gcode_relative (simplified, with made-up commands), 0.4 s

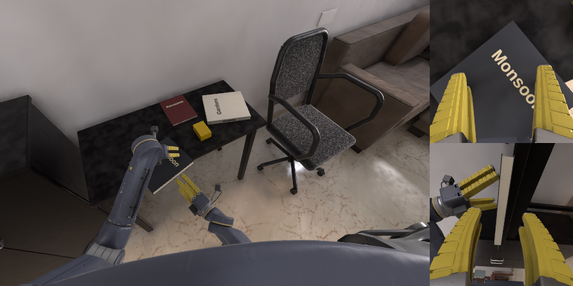R 440 88 11, 80 60 0, 0 0 -100, 71. L 581 171 32, 50 3 -86, 6 -100 0, 109. Camera 93 -10 736, 59 -8 -80, -14 -99 0

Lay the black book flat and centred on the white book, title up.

T1 G91 G1 X6.9 Y6.3 Z0.0 A0.0 B0.0 C0.0 S70.1
T2 G91 G1 X15.3 Y1.8 Z59.4 A-0.3 B-1.5 C-2.0 S110.1
